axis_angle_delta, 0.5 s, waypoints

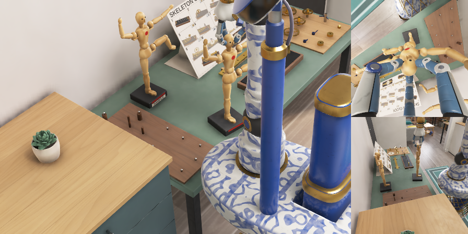R 358 -232 1114, 2 -2 -100, 88 48 1, 30, tips 0 -24 146, 19 11 145, -19 11 145. Base. Camera -543 1024 2121, 52 -55 -65, -77 -63 -8

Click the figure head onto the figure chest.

position: 0.0 -0.1 0.2; rotation: 0.11 -0.99 0.00 0.1; gripper: 3.6; thumb: 0.0 -0.4 0.0; index: 0.3 0.2 0.0; middle: -0.3 0.2 0.0
base: 0.0 0.0 0.0
